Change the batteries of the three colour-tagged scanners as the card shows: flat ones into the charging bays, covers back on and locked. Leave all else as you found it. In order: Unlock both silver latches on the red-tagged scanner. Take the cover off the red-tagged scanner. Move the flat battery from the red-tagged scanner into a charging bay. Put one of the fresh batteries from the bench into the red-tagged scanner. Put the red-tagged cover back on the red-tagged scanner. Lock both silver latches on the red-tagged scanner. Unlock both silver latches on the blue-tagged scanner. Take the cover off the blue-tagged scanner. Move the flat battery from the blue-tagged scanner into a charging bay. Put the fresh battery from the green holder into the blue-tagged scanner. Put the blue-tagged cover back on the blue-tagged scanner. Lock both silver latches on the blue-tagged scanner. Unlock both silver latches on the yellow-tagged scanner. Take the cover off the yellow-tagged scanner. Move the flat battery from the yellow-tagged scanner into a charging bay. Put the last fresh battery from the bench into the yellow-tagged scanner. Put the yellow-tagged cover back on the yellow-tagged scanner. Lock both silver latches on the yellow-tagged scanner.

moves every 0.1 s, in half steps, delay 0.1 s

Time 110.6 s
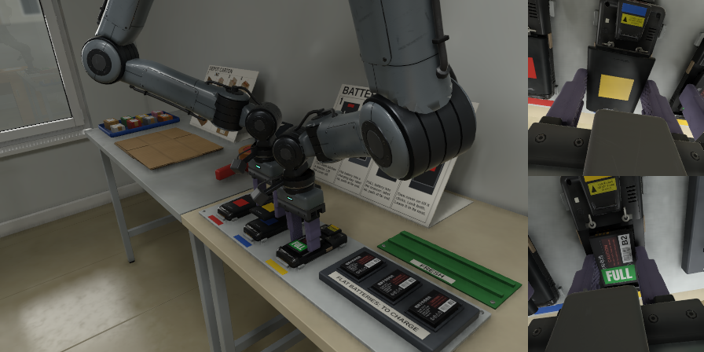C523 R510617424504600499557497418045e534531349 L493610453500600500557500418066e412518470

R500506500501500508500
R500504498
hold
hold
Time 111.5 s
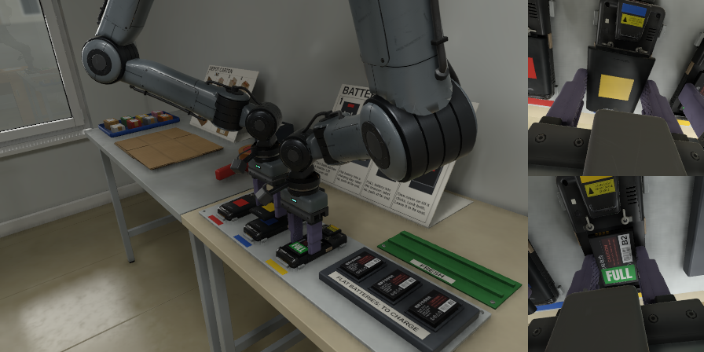C523 R510617424500600500557500418054e534531348 L493610453500600500557500418066e412518470

hold
R500496500
R500490500
R500476500
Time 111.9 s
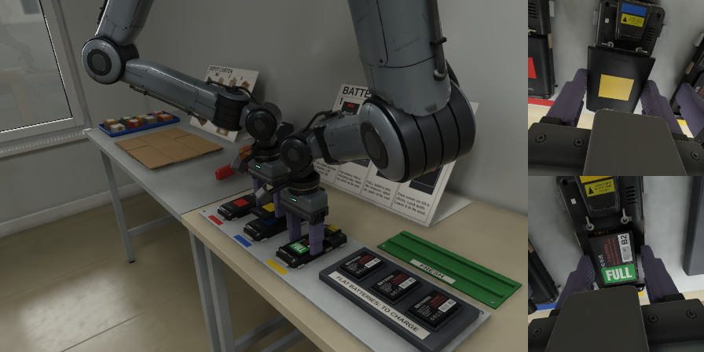C523 R510617424500600499557500418057e534531348 L493610453500600500557500418066e412518470

R500462498
R505458491
R512460483 L500500498
R530472459e492500459 L505500491
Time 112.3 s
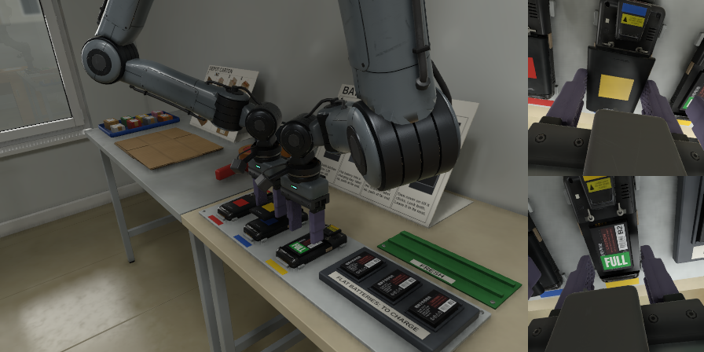C523 R511608423500600500557500418057e529532345 L493610453500600500557500418066e412518470

R546486434 L512500483
R563496416 L528502459
R564500412500500500500 L538502436
R561500416e547470419 L547500423
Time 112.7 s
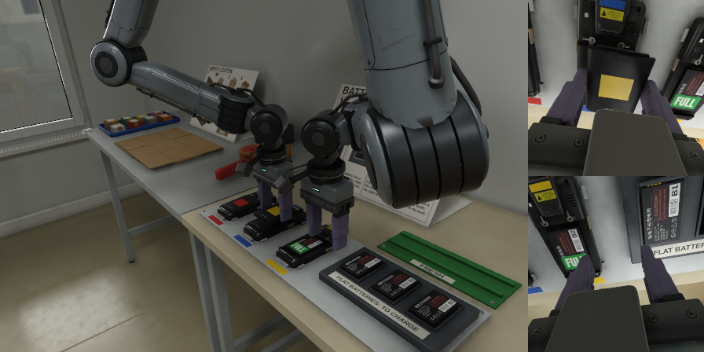C523 R521605408500600500557500418057e530531333 L497610447500600500557500418066e415520471

R554500427 L551500417
R538500450 L549500419498500500500
R518500472 L542500430
R505500489 L526500453
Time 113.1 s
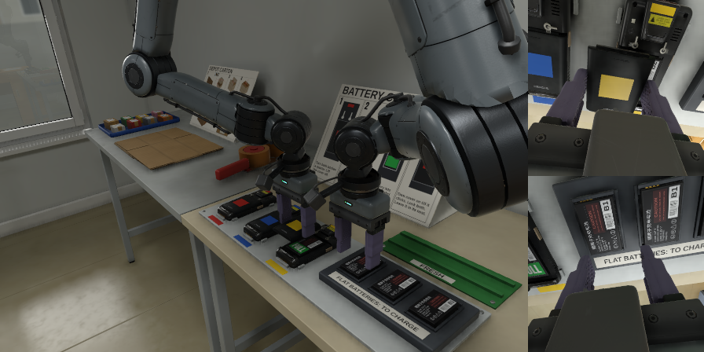C523 R531605393500600500557500418057e538525317 L508610427500600500557500418066e434529471

L516500474
hold
hold
L500500500
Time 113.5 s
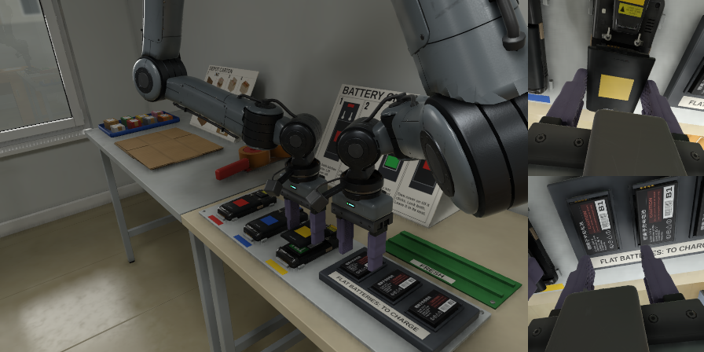C523 R531605393500600500557500418057e538524316 L510610424500600500557500418066e437530470

hold
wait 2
L500502500502500496500
L500506500503500494500
L500512502505500493500
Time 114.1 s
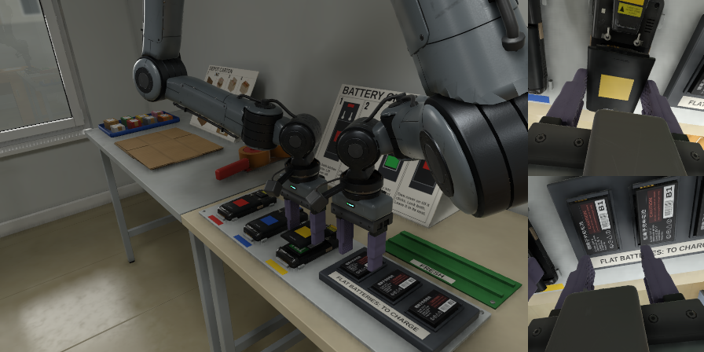C523 R531605393500600500557500418057e538524317 L510610424501600500557500418066e437530471

L500516500503500494500
L500518500
L498518498
L500514498
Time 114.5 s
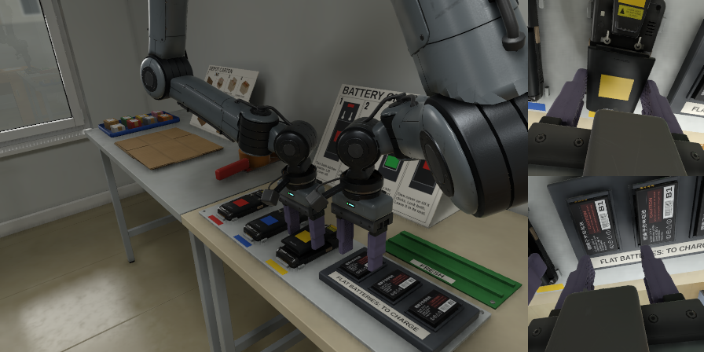C523 R531605393500600500557500418057e538524317 L510613424505600503557499418066e439530474

L500506500
L498502498
L496502496
L498502498500500502500
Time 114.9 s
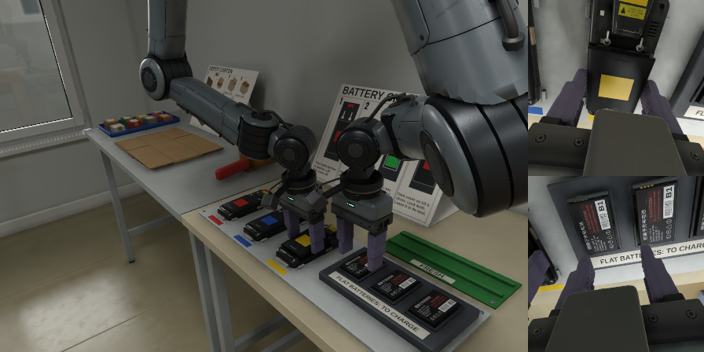C523 R531605393500600500557500418057e538524317 L510615424505600503557499418066e439530473

L500504500497500506500
L500508500495500507500
L500510500497500506500
L502508502
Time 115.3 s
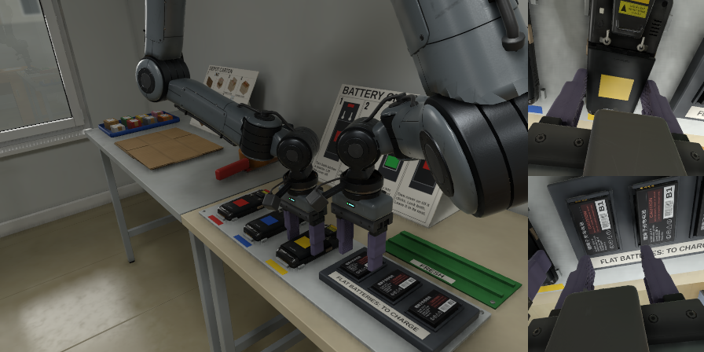C523 R531605393500600500557500418057e538524317 L509617424502600501557499418066e438530470

L502506502
hold
L500508502
hold
L500506500
L500502500
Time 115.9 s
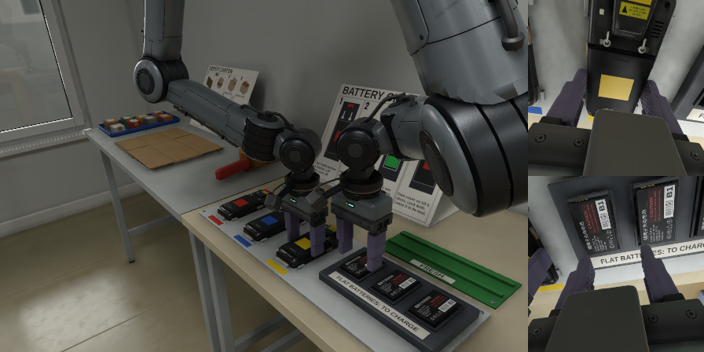C523 R531605393500600500557500418057e538524317 L510617424500600500557500418066e438530468

R500500500 L500498500
L500494500
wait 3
L502500500
L500502500
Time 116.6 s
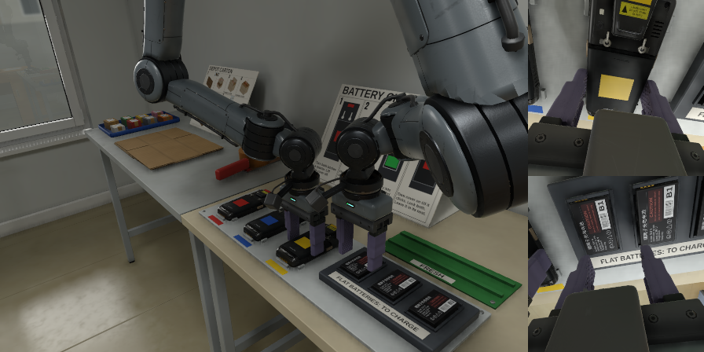C523 R531605393500600500557500418057e538524317 L510617424500600500557500418066e438530468

L500502500
L500504500500500500510
hold
hold
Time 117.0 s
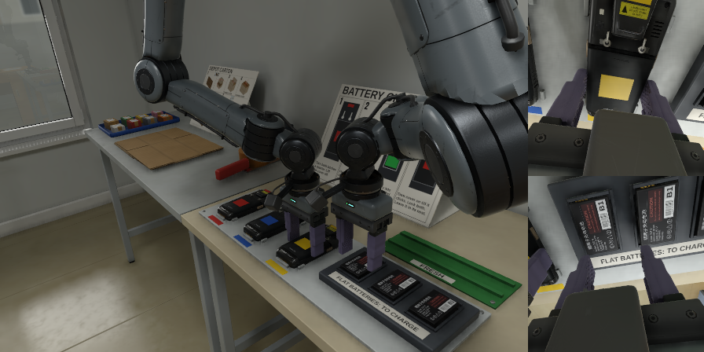C523 R531605393500600500557500418057e538524317 L510617424500600500557500418066e438530468

hold
hold
L500492500
L500484500498500500500
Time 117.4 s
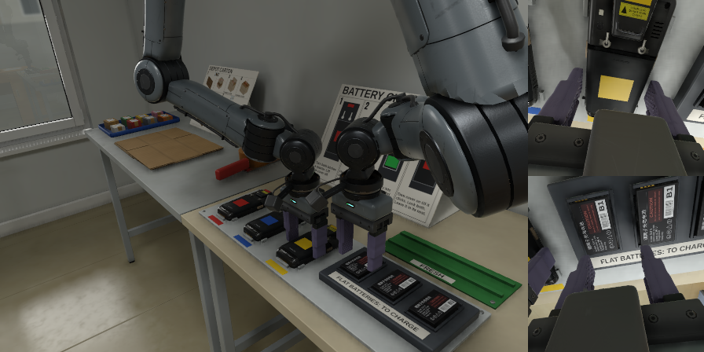C523 R531605393500600500557500418057e538524317 L510617424500600500557500418076e438530468

L502482502498500502500
L506484503497500506460
L515490509491500515460
L519494514484500522460
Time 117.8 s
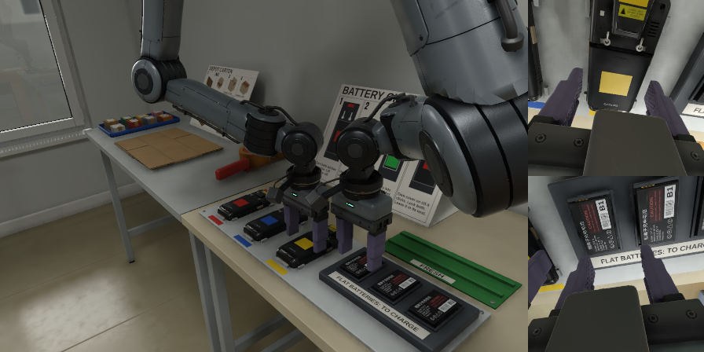C523 R531605393500600500557500418057e538524317 L511614424497600498557500418076e436530462

L522498518480498528500
L522498518481498530460
L526496518480500528472
L522496516482500526500
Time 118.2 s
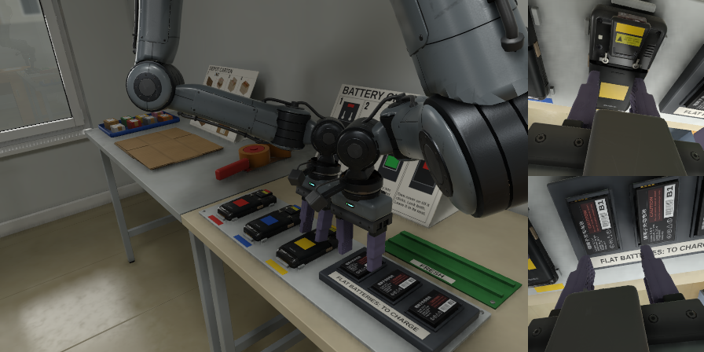C523 R531605393500600500557500418057e538524317 L516613428476596483558500418025e445531442

L515496511490500517500
L509498505495500509500
hold
L500500500
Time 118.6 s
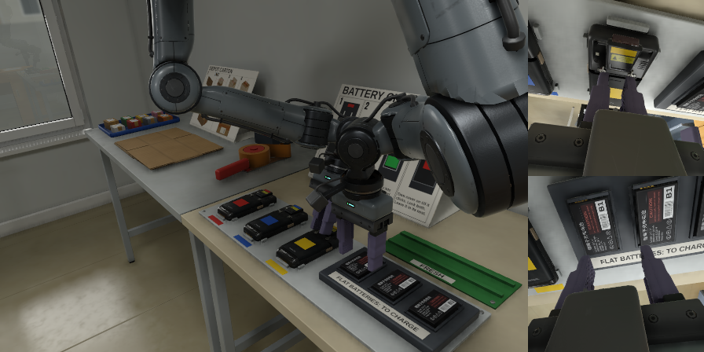C523 R531605393500600500557500418057e538524317 L519612430466591476558500418018e452531439

hold
hold
L500506500
L500510500
L500512500
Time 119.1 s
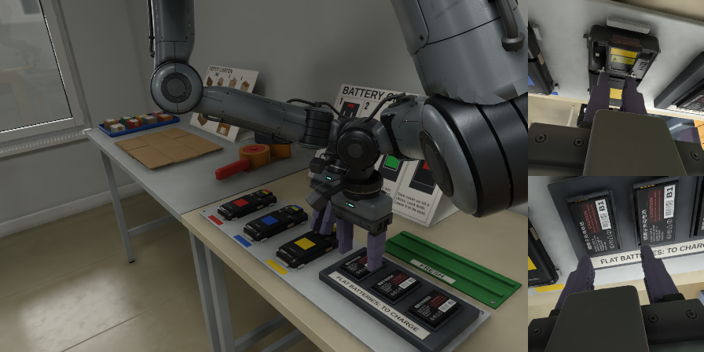C523 R531605393500600500557500418057e538524317 L519613430466591476558500418018e453532439

L500512500500500500528
hold
L498510502
L498510502500500500500
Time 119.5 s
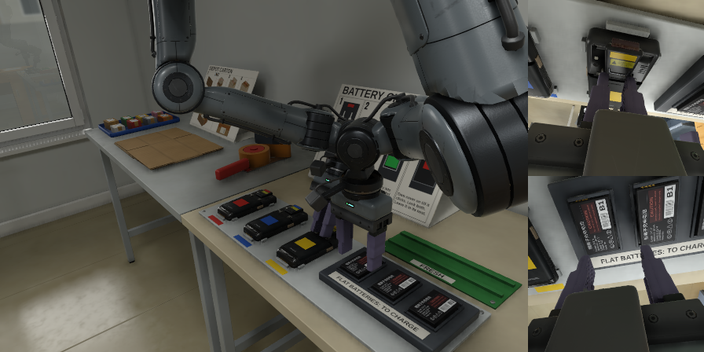C523 R531605393500600500557500418057e538524317 L519614430466591476558500418018e453531439

hold
hold
L496510500
L494510499
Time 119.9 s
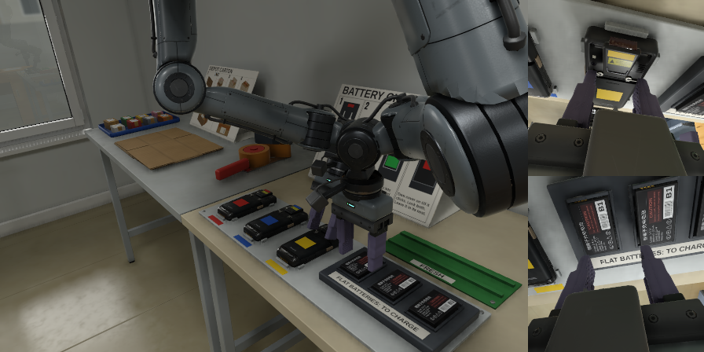C523 R531605393500600500557500418057e538524317 L519614430465591476558501418046e454532439

L490510497
L485508493
L481508492
L481506490
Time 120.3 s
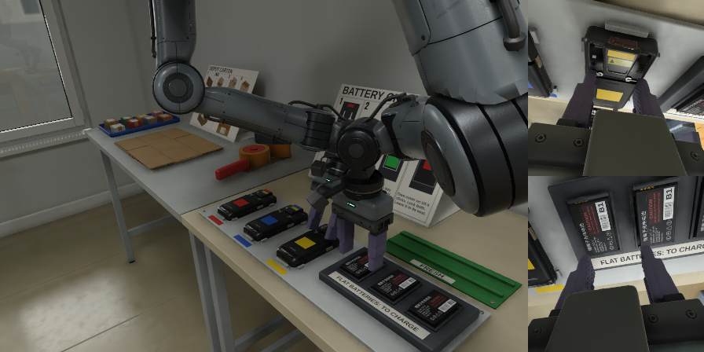C523 R532605393500600500557500418057e538524317 L519614430466591477558501418046e453532439

L483506488
L485500491
L485496491
L493490495
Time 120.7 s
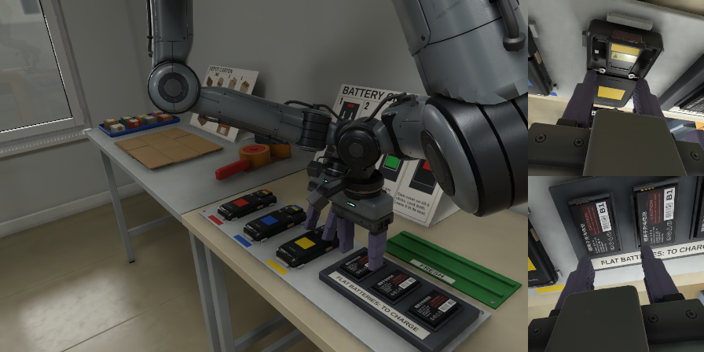C523 R532605394500600500557500418057e538524317 L517614429466591477557501418046e451531439

L504484496
L503488494
L499492494
L498496496
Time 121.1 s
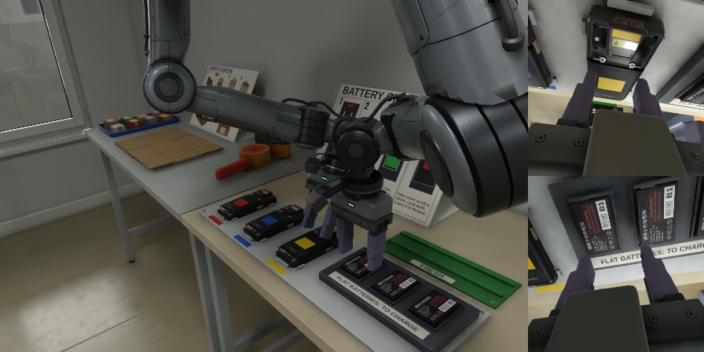C523 R531605393500600500557500418057e538524317 L516611427466591476558500418046e449531438

hold
hold
hold
R502498498502500500537 L498496504502500498500
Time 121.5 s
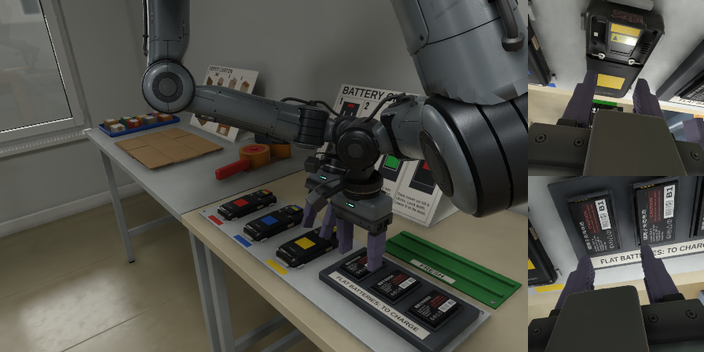C523 R531605393500600500557500418057e538524317 L516611427466591476558500418046e449531438

R506494497502500498500 L493488511504502496540
R513484493502500496500 L480474526507502489540
R517474488504500496500 L470460541511500485540
R519468486505502493500 L460450548514500481540
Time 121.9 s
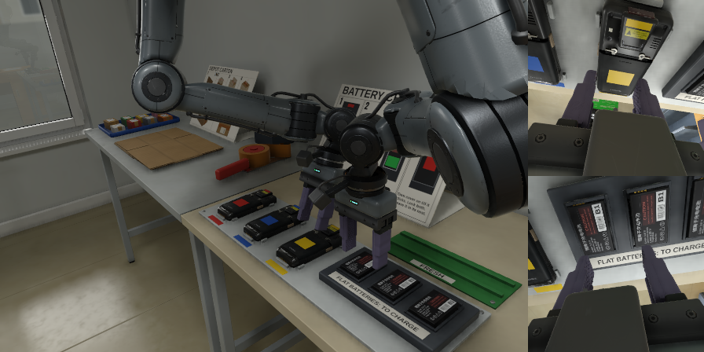C523 R534603392502600501557500418067e538524315 L513606431471594480557500418049e444530440

R525466484505502491500 L458444550516502476538
R527464485505502493500 L459442554516502476500
R525464486505500493500 L459442556516500478500e413466562
R525468486505500493500e514480477 L462444550516500478500e422462571
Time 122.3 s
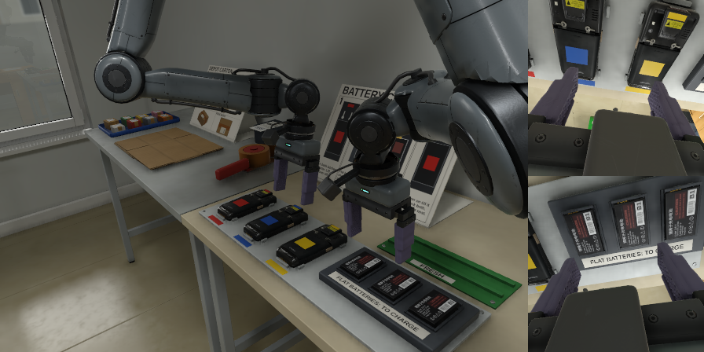C523 R539594388508599506556500417094e540519307 L503592444489599493556500417086e420523453

R519472486503502494500e514482481 L468452541514502481500e435460576
R515480491e507488487 L479466530509502487500e459468558
R508490495502500498500e503494494 L488482517503500494500e479482532
R504496498e502498498 Le491494513
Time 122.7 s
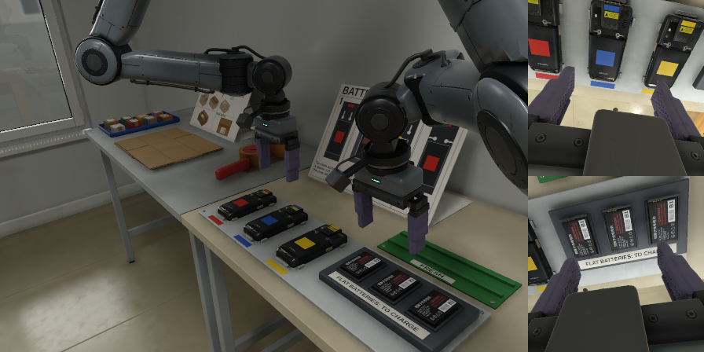C523 R542590386511599508556500417094e542516304 L498585450499600500556500417094e411517464

hold
hold
hold
L500500500
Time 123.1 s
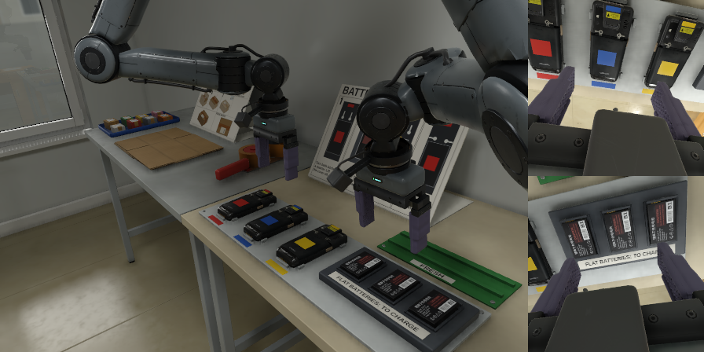C523 R543589386511599508556500417094e542516303 L498584451500600500556500417094e410517466

hold
hold
hold
hold
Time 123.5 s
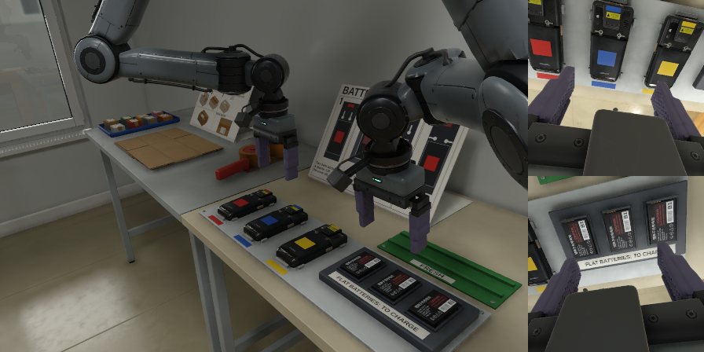C523 R542589386511599508556500417094e542516303 L498584451500600500556500417094e410517466

hold
hold
hold
hold
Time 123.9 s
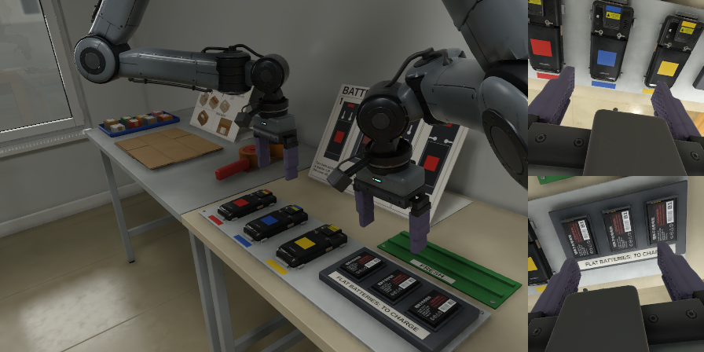C523 R542589386511599508556500417094e542516303 L498584451500600500556500417094e410517466

done
